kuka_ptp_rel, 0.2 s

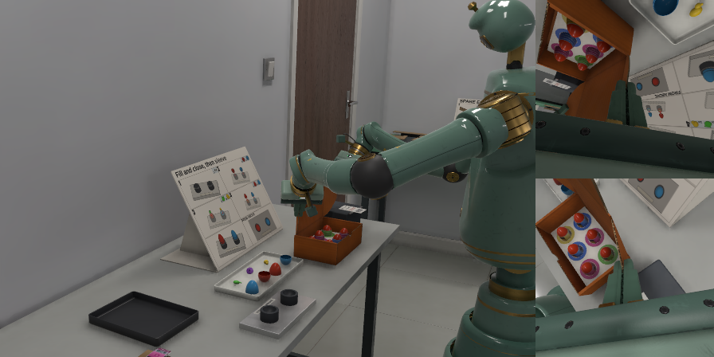R joints 36 21 -18 93 84 -99 -8, 562 -149 158, 33 56 -76, 87 -49 2, 1. L joints 69 43 -77 89 100 -52 -12, 571 135 152, 31 -57 -76, 89 46 1, 1. Torso joints 336. Base. Camera -40 1618 650, 42 -87 -24, -90 -44 2

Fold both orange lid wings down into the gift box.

R: PTP_REL {A1 -4.93, A2 -1.50, A3 -0.23, A4 8.62, A5 -12.01, A6 2.40, A7 14.22}
R: GRIP(0.0)
L: PTP_REL {A1 -0.01, A2 1.41, A3 -2.85, A4 8.77, A5 -19.91, A6 2.14, A7 28.33}
L: GRIP(0.0)
